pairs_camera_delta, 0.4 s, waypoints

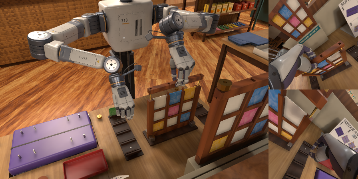R -25 112 796, 3 80 60, 38 55 -74, 2, tips 15 35 124, 16 59 125, 6 43 74, -10 40 66, -21 39 59. L 170 -31 743, 3 81 59, -36 -54 76, 13, tips 16 -33 124, 24 -61 125, 7 -60 125, -10 -43 56, -22 -42 51. Base. Camera 719, -3 -80 -60

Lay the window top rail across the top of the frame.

R: position x=+0 y=+0 z=+0 grip=+1 thumb thumb_x=+0 thumb_y=+0 thumb_z=+0 index index_x=+0 index_y=+0 index_z=+0 middle middle_x=+0 middle_y=+0 middle_z=+0 ring ring_x=+0 ring_y=+0 ring_z=+0 little little_x=+0 little_y=+0 little_z=+0 | L: position x=+0 y=+5 z=+3 rotation rx=+0.1 ry=-0.1 rz=-0.1 grip=-13 thumb thumb_x=+1 thumb_y=-20 thumb_z=-7 index index_x=-2 index_y=+9 index_z=-3 middle middle_x=-1 middle_y=+12 middle_z=-6 ring ring_x=+0 ring_y=+0 ring_z=+0 little little_x=+0 little_y=+0 little_z=+0 | base forward=+0 left=+0 turn_left=+0.0
